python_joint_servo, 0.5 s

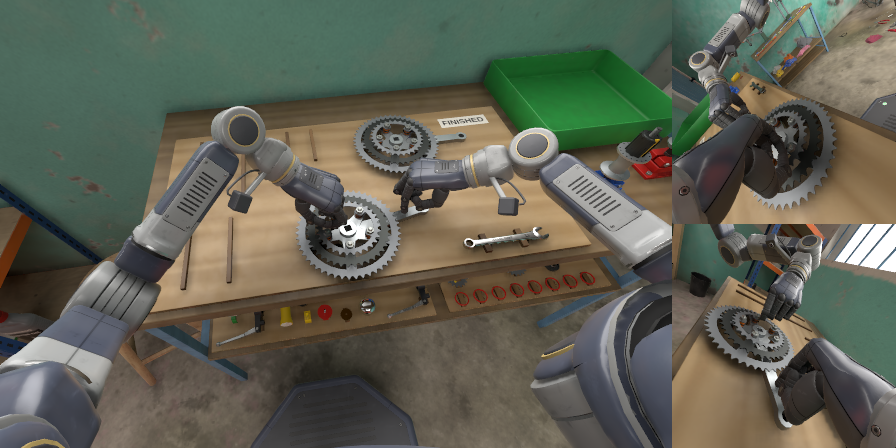R joints 74 67 -92 90 120 -61 -65, 458 -207 31, 4 34 -94, 37 87 34, 0, tips 21 44 81, 18 44 123, 6 44 74, -10 40 66, -23 39 60. L joints 13 52 -52 80 79 -91 -58, 433 -41 37, -2 -8 -100, 33 94 -8, 0, tips 18 -43 105, 19 -52 107, 7 -44 64, -10 -42 57, -22 -42 51. Torso joints 507. Base. Camera 103 -12 536, 55 -8 -83, -15 -99 0
right.servo_j([1.297, 1.169, -1.607, 1.563, 2.087, -1.061, -1.143])
right.gripper.move(0.000)
right.move_thumb(0.021, 0.044, 0.081)
right.move_index(0.018, 0.044, 0.123)
right.move_middle(0.006, 0.044, 0.074)
right.move_ring(-0.010, 0.040, 0.066)
right.move_little(-0.023, 0.039, 0.060)
left.servo_j([0.229, 0.904, -0.914, 1.397, 1.377, -1.583, -1.016])
left.gripper.move(0.000)
left.move_thumb(0.018, -0.043, 0.105)
left.move_index(0.019, -0.052, 0.107)
left.move_middle(0.007, -0.044, 0.064)
left.move_ring(-0.010, -0.042, 0.057)
left.move_little(-0.022, -0.042, 0.051)
torso.move(0.507)
base.move(0.000, 0.000, 0.000)

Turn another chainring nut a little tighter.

right.servo_j([1.298, 1.184, -1.591, 1.580, 2.090, -1.068, -1.118])
right.move_index(0.017, 0.048, 0.124)
right.move_middle(0.006, 0.044, 0.075)
right.move_little(-0.022, 0.039, 0.060)
left.servo_j([0.230, 0.902, -0.915, 1.399, 1.375, -1.582, -1.017])
left.move_thumb(0.019, -0.044, 0.101)
left.move_index(0.021, -0.049, 0.104)
left.move_middle(0.007, -0.045, 0.058)
left.move_ring(-0.010, -0.043, 0.053)
left.move_little(-0.022, -0.043, 0.049)
